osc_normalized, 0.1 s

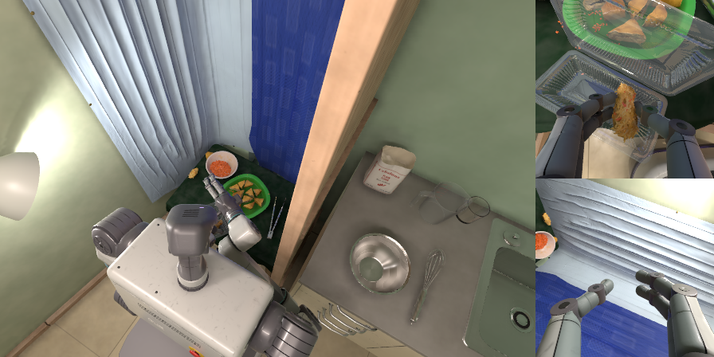R 384 184 612, 49 85 -18, -26 34 90, 30, tips 0 -24 146, 12 23 147, -12 23 147. L 410 248 41, 52 -6 -85, -11 -99 0, 20, tips 0 18 144, 12 -18 146, -12 -19 146. Camera 3 -191 1605, 43 20 -88, 50 -87 5

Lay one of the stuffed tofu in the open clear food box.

[0.000, 0.000, 0.000, 0.000, 0.000, 0.000, 0.52, 0.000, 0.000, 0.000, 0.000, 0.000, 0.000, 0.000, 0.000, 0.000, -0.005, 0.003, -0.017, 0.000, 0.000, 0.000, 0.92, 0.000, 0.000, 0.000, 0.000, 0.000, 0.000, 0.000, 0.000, 0.000]
